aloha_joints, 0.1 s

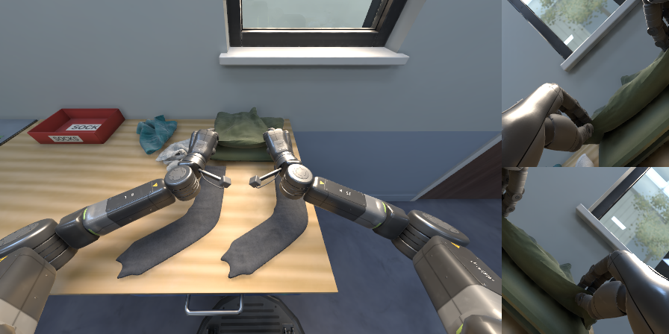R joints 60 34 -68 110 -23 -57 70, 626 -68 877, 78 6 -62, 60 23 77, 0, tips 16 42 124, 21 58 126, 3 56 126, -13 50 121, -27 52 109. L joints 60 42 -67 112 -22 -54 74, 625 121 877, 78 -5 -62, -60 22 -77, 0, tips 15 -46 122, 17 -59 127, 4 -56 124, -12 -51 122, -28 -53 109. Torso joints 186. Base. Head -1 39. Camera 158 -1 1266, 67 -1 -75, -1 -100 0
[1.050, 0.736, -1.178, 1.962, -0.379, -0.938, 1.288, 0.00, 0.015, -0.046, 0.122, 0.017, -0.059, 0.127, 0.004, -0.056, 0.124, -0.012, -0.051, 0.122, -0.028, -0.053, 0.109, 1.051, 0.586, -1.182, 1.913, -0.395, -0.999, 1.230, 0.00, 0.016, 0.042, 0.124, 0.021, 0.058, 0.126, 0.003, 0.056, 0.126, -0.013, 0.050, 0.121, -0.027, 0.052, 0.109, 0.186, 0.000, 0.000, 0.000, -0.010, 0.682]

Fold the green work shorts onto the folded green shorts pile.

[1.039, 0.739, -1.185, 1.964, -0.379, -0.941, 1.293, 0.00, 0.018, -0.069, 0.110, 0.019, -0.038, 0.118, 0.005, -0.051, 0.122, -0.012, -0.051, 0.122, -0.028, -0.054, 0.109, 1.034, 0.589, -1.183, 1.914, -0.398, -0.999, 1.233, 0.00, 0.019, 0.069, 0.109, 0.020, 0.040, 0.119, 0.005, 0.046, 0.121, -0.013, 0.050, 0.121, -0.027, 0.052, 0.109, 0.186, 0.000, 0.000, 0.000, -0.009, 0.682]
